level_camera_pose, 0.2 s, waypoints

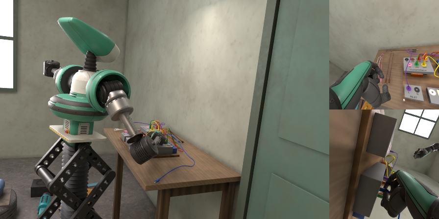R 32 465 1584, 58 38 72, -76 -7 64, 0, tips 14 38 103, 18 58 108, 6 46 62, -10 43 56, -22 42 51. L -284 272 1863, 25 95 -18, -58 0 -81, 10, tips 17 -29 106, 18 -65 108, 7 -43 74, -10 -40 66, -21 -39 60. Base. Camera 545, 2 16 99, 100 -9 0
R508616646558538572424493564000t500500500i500500500m500500500r500500500l500500500 L429568716525595482442500419010t500500500i500500500m500500500r500500500l500500500 B500500500

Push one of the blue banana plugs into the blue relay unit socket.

R509618646558538572424494564000t507520487i506476483r500501499 L429568716524595482442500419010t500501500
